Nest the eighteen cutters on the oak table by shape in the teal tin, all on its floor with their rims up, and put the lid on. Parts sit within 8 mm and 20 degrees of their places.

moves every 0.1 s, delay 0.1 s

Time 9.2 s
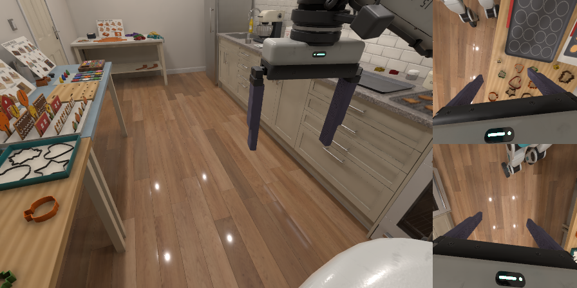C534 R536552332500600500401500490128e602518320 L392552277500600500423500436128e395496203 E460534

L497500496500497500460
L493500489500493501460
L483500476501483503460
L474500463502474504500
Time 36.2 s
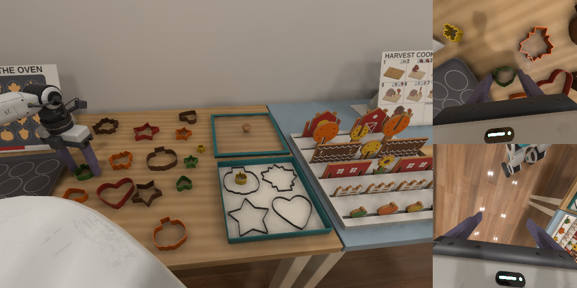C540 R610550214500600500473500596128e609516147 L396625370500600500598500481073e383543298 E540540

hold
hold
hold
hold
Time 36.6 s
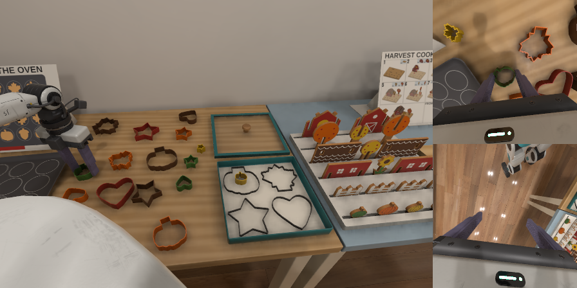C540 R610550214500600500473500596128e609516147 L396625370500600500598500481059e383543297 E540540

L500498500500500500492e500503499
L500493500e500505499
L501484500
L502473500
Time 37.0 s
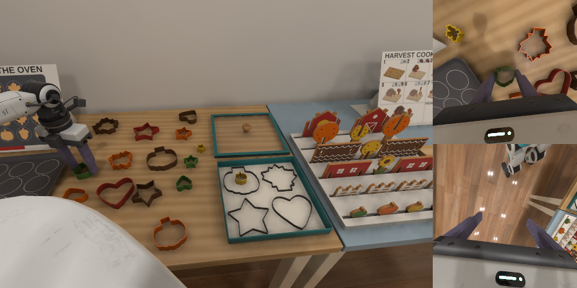C540 R610550214500600500473500596128e609516147 L396623370500600500598500481058e383545297 E540540

L510469499499502500500
L524473498499504500500
L541482497500505500500
L555492496500506500500e506498513
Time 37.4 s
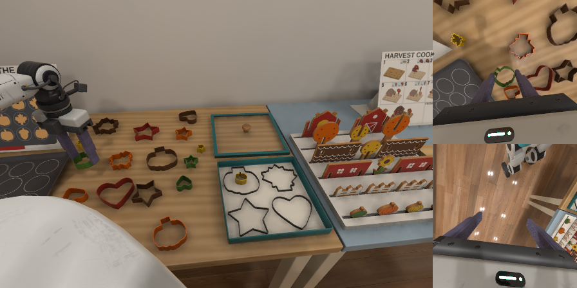C540 R610550214500600500473500596128e609516147 L404611370500600501597500478058e383543297 E540540

L564499496499508500500e510495521
L567500496499509499500e513492525
L566500495500508499500
L566500496500508499500
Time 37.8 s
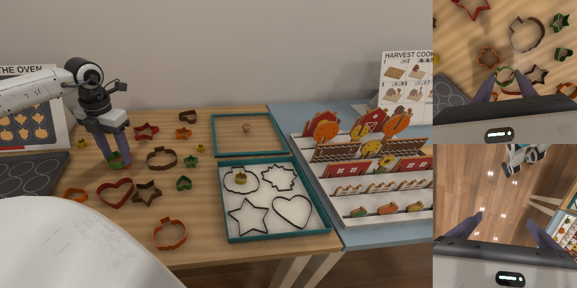C540 R610549214500600500473500596128e609516147 L432609368499600500594501466058e387540305 E540540

L567501495500508499500
L567500496500508499500
L566500496500509499500
L566500496500509499500
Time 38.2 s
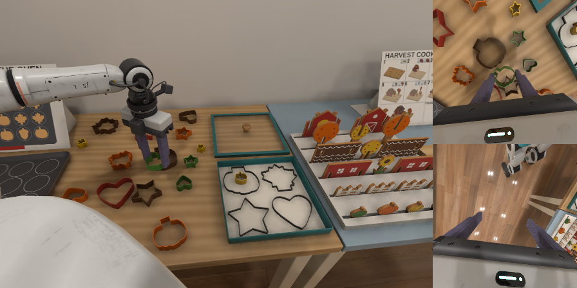C540 R610549214500600500473500596128e609516147 L461610366499600500589501455058e399534321 E540540

L566500496500508499500e546483531
L567499496500508499500
L567498496501508499500
L566500495500508499500
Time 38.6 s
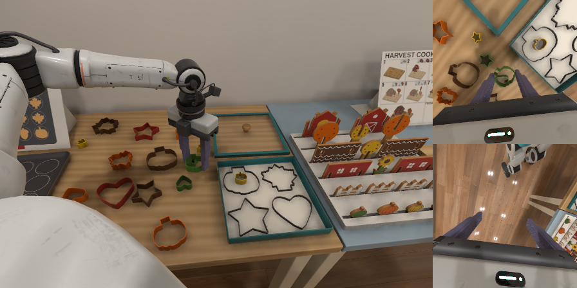C540 R610549214500600500473500596128e609516147 L491610364499600500582501443058e420527335 E540540

L563500496500508499500
L558500496500508499500
L544505497501506499500
L526512499501503499500
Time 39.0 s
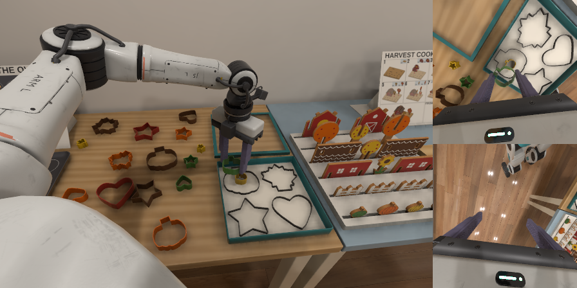C540 R610549214500600500473500596128e609516147 L517610362500600500575500434058e445525342 E540540

L512515501
L503513500
L500508500
hold
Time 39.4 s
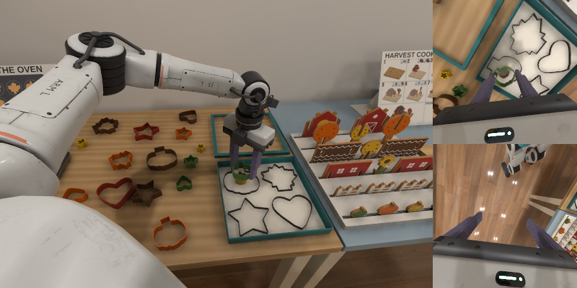C540 R610549214500600500473500596128e609516147 L522616361500600500574500433058e452528342 E540540

hold
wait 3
L500501500
L499503501
L499505501
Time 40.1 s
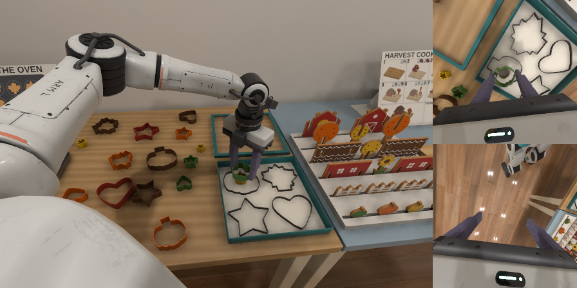C540 R610549214500600500473500596128e609516147 L522616362500600500574500433058e452528343 E540540

L500507500e503499500
L501509500
L501510500
L500511500
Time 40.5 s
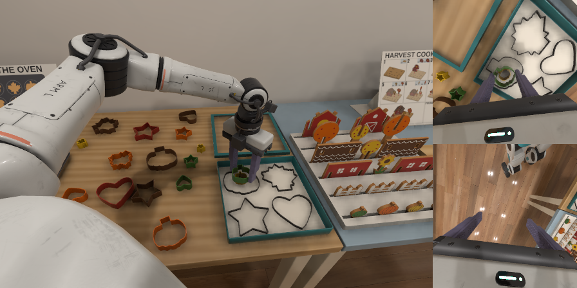C540 R610549214500600500473500596128e609516147 L522620362500600500574500433058e453529343 E540540

L500510500
L500507500
L500505500
hold
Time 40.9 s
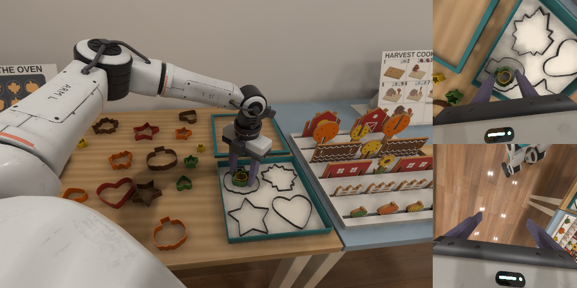C540 R610549214500600500473500596128e609516147 L522624362500600500574500433058e454531343 E540540

hold
L500501500500499500537
hold
hold
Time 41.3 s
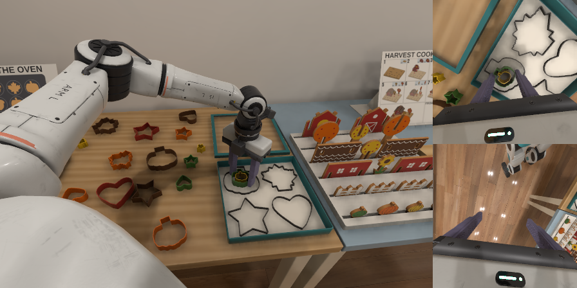C540 R610549214500600500473500596128e609516147 L522624362500600500575500434058e454531343 E540540

hold
L500500500
hold
L500499500
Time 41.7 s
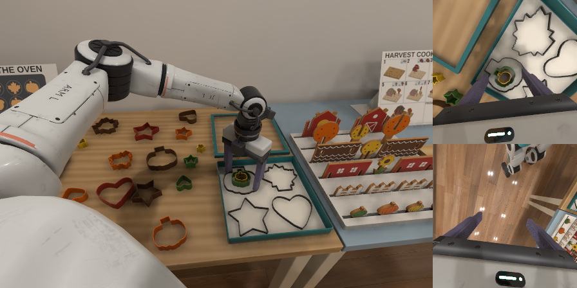C540 R610549214500600500473500596128e609516147 L522624362500600500575500434095e454531343 E540540

L500495500
L500489500
L500479499500501500500
L497472497
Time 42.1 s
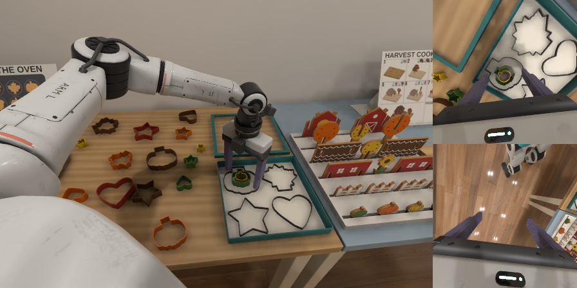C540 R610549214500600500473500596128e609516147 L522621362500600500575500433095e453530343 E540540

L488475490500504500500
L477483480499509500500
L464492470499514500500
L456498462500517500500
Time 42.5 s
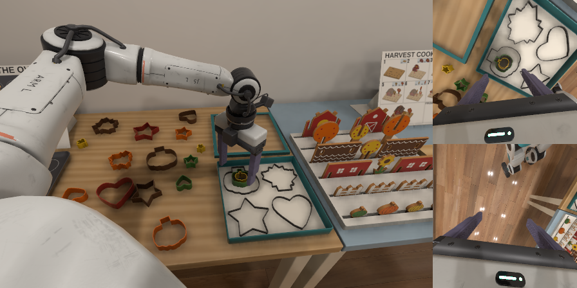C540 R610549214500600500473500596128e609516147 L515611355501600500567500426095e445525342 E540540

L452500457500518501500e449500487
L451500457499519501500e450502483
L451501457499519501500
L451501457499518501500
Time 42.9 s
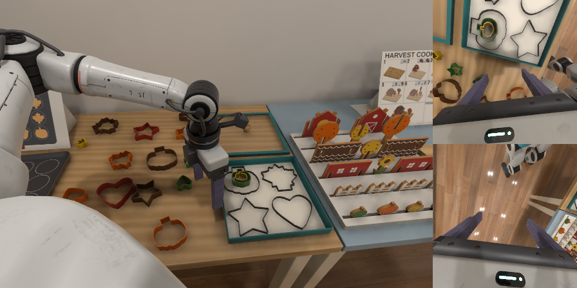C540 R610549214500600500473500596128e609516147 L494611337501600501544500410095e423526336 E540540

L454501460498517501500
L461501465499515501500
L474501477499510501500
L486503488499505501500
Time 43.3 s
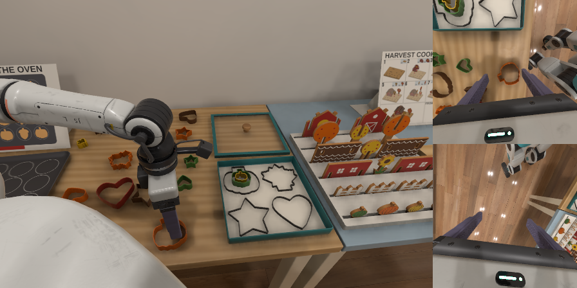C540 R610549214500600500473500596128e609516147 L476611320501600501522500402095e402533323 E540540

L494509496499502501500
L497515498
L499514500
L500510500
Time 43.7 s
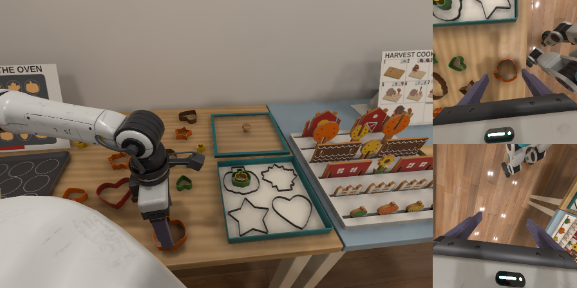C540 R610549214500600500473500596128e609516147 L473615318501600500519499402095e398535320 E540540

L501506500
L500502500
hold
hold
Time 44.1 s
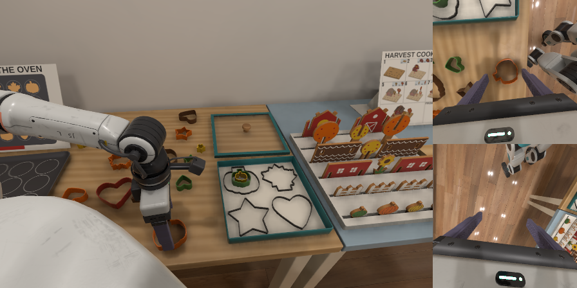C540 R610549214500600500473500596128e609516147 L473617318501600500519499402095e399535321 E540540

hold
L500504500500500501500
L499508500
L499511500
L499512499
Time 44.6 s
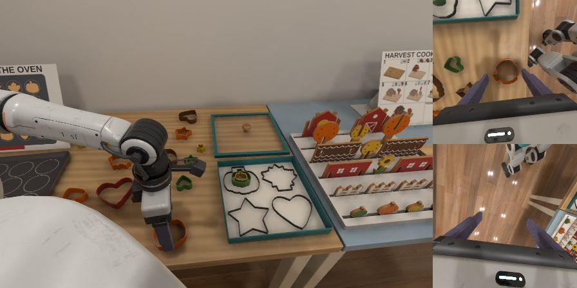C540 R610549214500600500473500596128e609516147 L473619319500600500519500402095e400535322 E540540

L500511499
L501509500
L500507501
L500504500
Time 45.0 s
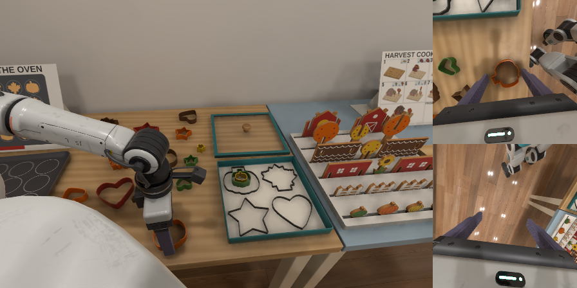C540 R610549214500600500473500596128e609516147 L473624318500600500519500402095e401535323 E540540

hold
hold
hold
L500500500501500500478
hold
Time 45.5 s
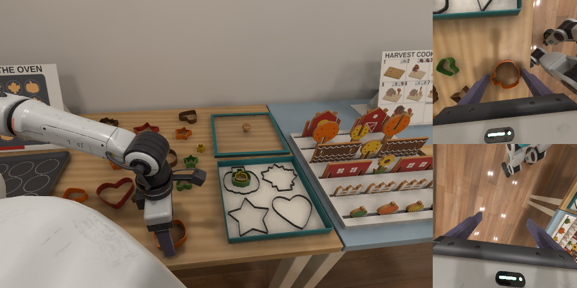C540 R610549214500600500473500596128e609516147 L473625318500600500519500402095e401535323 E540540

hold
hold
hold
hold
L500498500500500500492
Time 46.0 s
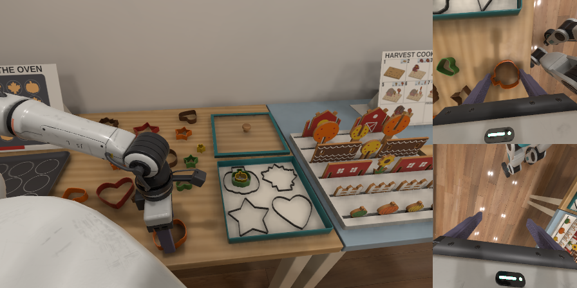C540 R610549214500600500473500596128e609516147 L473625318500600500519500402080e401535323 E540540

L500493500
L500484501
L501473501
L507469506499502500500
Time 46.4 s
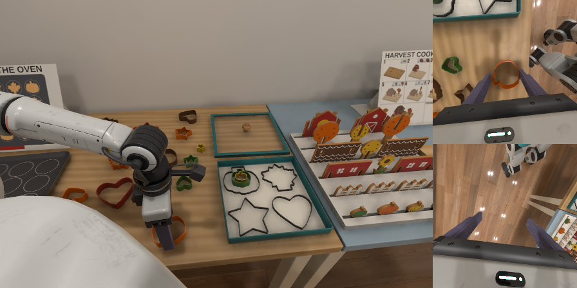C540 R610549214500600500473500596128e609516147 L473620319500600500519500402080e400535322 E540540

L517473515499504500500
L529482527500506501500
L540492536501508501500
L547498541500510500500e547484529
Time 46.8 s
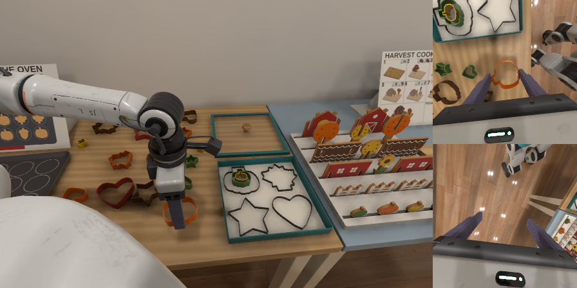C540 R610549214500600500473500596128e609516147 L482610327499600500511500401080e406532327 E540540

L549500543500511499500
L549500545501511499500
L549501544501510499500
L547501542502510498500
